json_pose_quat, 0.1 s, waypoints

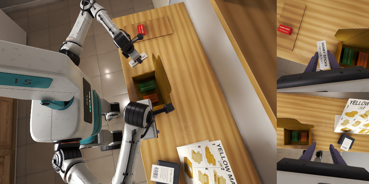R 434 -151 1176, 21 0 -98, 0 -100 0, 60. L 410 283 986, 25 13 -96, 47 -89 0, 39. Base. Camera 404 -234 1852, -3 33 -94, 99 -14 -8
{"right": {"position": [0.434, -0.151, 1.176], "rotation": [0.001, 0.995, 0.000, 0.103], "gripper": 0.060}, "left": {"position": [0.410, 0.283, 0.986], "rotation": [0.036, -0.961, -0.237, -0.138], "gripper": 0.039}, "base": [0.000, 0.000, 0.000]}

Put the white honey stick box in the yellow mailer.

{"right": {"position": [0.433, -0.152, 1.175]}, "left": {"position": [0.410, 0.253, 0.985], "rotation": [0.028, -0.970, -0.198, -0.136], "gripper": 0.037}}
